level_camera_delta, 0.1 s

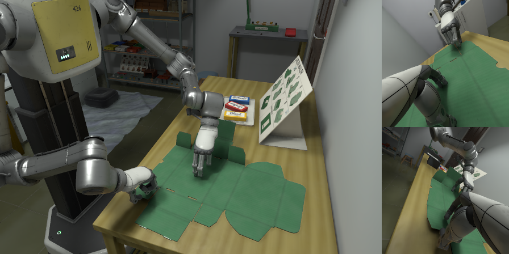R -149 624 587, 15 98 14, 70 -21 68, 12, tips 16 29 123, 18 68 124, 7 47 80, -11 43 71. L 35 625 724, 1 100 -1, 23 1 97, 79, tips 11 -1 133, 26 -96 135, 7 -96 134, -11 -45 67. Base. Camera 1403, 0 54 84, 100 0 0

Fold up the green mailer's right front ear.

R504485505501500500488t502510497i500499500m500500500r500500500 L499514502499500501496t500495500i500500500m500499500r500500501 B500500500
